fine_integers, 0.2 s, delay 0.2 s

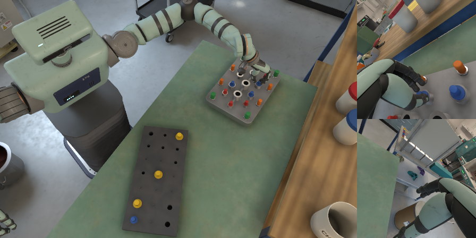R 507 -323 335, 0 0 -100, 98 -21 0, 81, tips 13 -10 103, 18 89 104, 3 90 105. L 580 579 92, 5 2 -100, -72 -70 -5, 13, tips 13 -26 104, 21 -53 106, 5 -51 105. Base. Camera 845 -125 908, -37 35 -86, 67 74 1
50731,-32321,33526,24419,19744,11,8060,1265,-1034,10330,1782,8897,10428,341,8961,10529,58024,57913,9232,-28619,12108,-577,1306,1253,-2611,10399,2101,-5265,10556,509,-5090,10451,0,0,0

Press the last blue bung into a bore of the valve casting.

50790,-32365,33453,24434,19758,17,8060,1258,-1031,10331,1784,8896,10429,337,8961,10529,58892,48214,9738,-27680,14310,-435,1657,1280,-2527,10390,2055,-5359,10556,508,-5345,10551,11,10,1
